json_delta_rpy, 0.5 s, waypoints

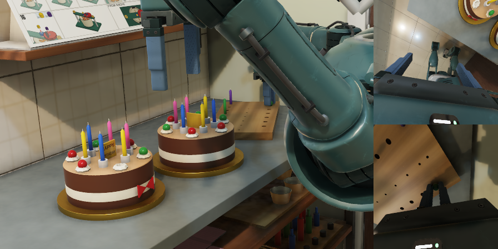R 401 -702 37, 0 -1 -100, -25 -97 0, 16. L 307 173 287, 0 0 -100, 0 -100 0, 110. Base. Camera -16 891 427, 39 -88 -27, -92 -38 -6

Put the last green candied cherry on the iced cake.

{"right": {"position": {"x": -29.3, "y": 169.1, "z": 64.9}, "rotation": {"roll": 0.1, "pitch": -0.1, "yaw": -1.1}, "grip": 0.12}, "base": {"forward": -0.1, "left": -0.1, "turn_left": 0.0}}
